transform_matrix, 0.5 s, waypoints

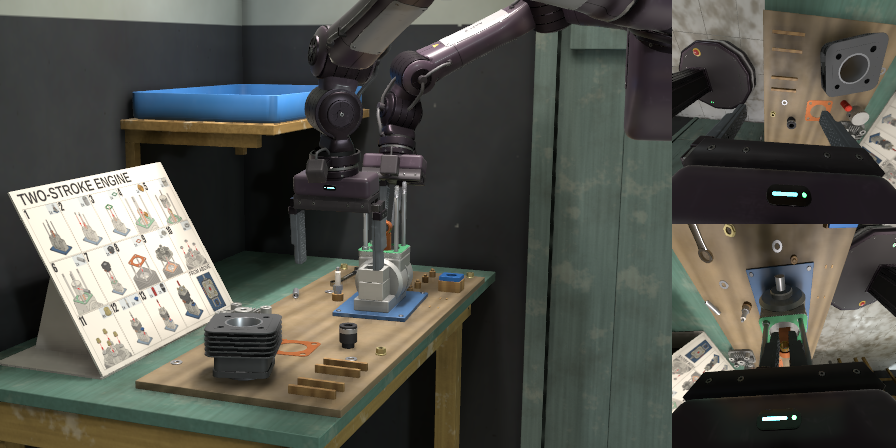R 565 -219 161, -2 36 -93, -100 -5 0, 13. L 504 215 183, 0 -10 -99, 100 -2 0, 106. Base. Camera 28 1515 475, 34 -92 -17, -94 -35 0
right matrix: 0.045 -0.999 -0.019 0.565 -0.932 -0.049 0.360 -0.219 -0.360 0.002 -0.933 0.161; gripper: 0.013
left matrix: 0.016 1.000 -0.003 0.504 0.994 -0.017 -0.104 0.215 -0.104 -0.001 -0.995 0.183; gripper: 0.106
base: 0.000 0.000 0.000

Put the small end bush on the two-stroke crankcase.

right matrix: 0.046 -0.999 -0.018 0.563 -0.932 -0.049 0.360 -0.206 -0.360 0.000 -0.933 0.162
left matrix: 0.016 1.000 -0.003 0.504 0.994 -0.016 -0.104 0.215 -0.104 -0.002 -0.995 0.183
